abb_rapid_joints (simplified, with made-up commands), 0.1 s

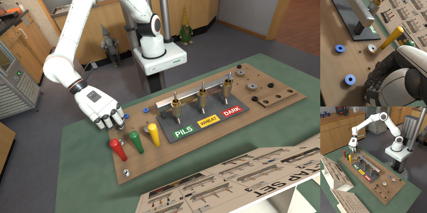R joints 49 34 92 25 70 -129, 539 -350 34, 0 0 -100, 81 58 0, 7, tips 22 51 177, 34 77 177, 9 83 178, -14 58 87, -30 57 79. Torso joints 462. Base. Camera 1019 -261 518, -69 16 -70, 36 92 -14
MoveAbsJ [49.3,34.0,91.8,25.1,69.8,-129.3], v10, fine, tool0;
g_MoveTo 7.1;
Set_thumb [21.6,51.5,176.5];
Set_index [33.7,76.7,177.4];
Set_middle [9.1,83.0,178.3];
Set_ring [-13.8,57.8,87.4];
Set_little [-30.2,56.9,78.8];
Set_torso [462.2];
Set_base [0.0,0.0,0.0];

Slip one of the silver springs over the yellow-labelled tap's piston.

MoveAbsJ [49.3,33.2,91.6,24.5,70.6,-128.8], v40, fine, tool0;
g_MoveTo 0.0;
Set_thumb [21.3,56.3,175.1];
Set_index [33.2,75.8,177.2];
Set_middle [9.0,80.5,177.3];
Set_ring [-13.8,58.3,86.0];
Set_little [-30.1,56.9,78.5];
